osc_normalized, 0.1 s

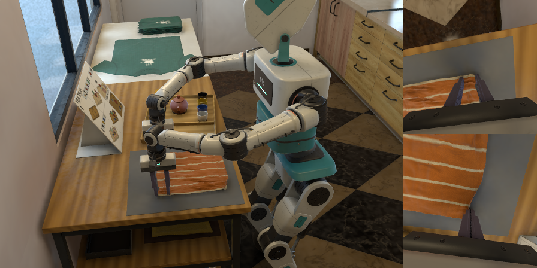R 555 -120 836, 1 0 -100, 99 -12 1, 2. L 582 129 835, -2 0 -100, 99 -13 -2, 35. Base. Camera 663 1369 1872, -16 -83 -53, -98 21 -3

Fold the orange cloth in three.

[0.000, 0.000, 0.000, 0.000, 0.000, 0.000, 0.95, -0.008, 0.001, -0.003, -0.001, 0.005, -0.001, 0.54, 0.000, 0.000, 0.000]
